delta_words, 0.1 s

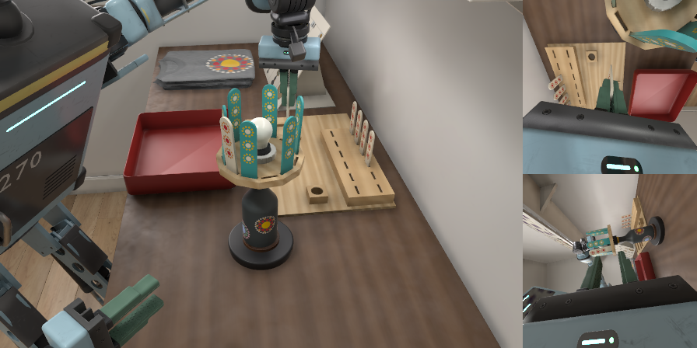R -146 466 354, 61 1 79, 0 100 -1, 30. L 52 417 793, 1 100 0, -99 1 14, 3. Base. Camera 695, 0 61 79, 100 1 0

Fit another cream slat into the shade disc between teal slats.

R right 0 L left 48 up 26 near 14 cw 3 close 3 B500500500
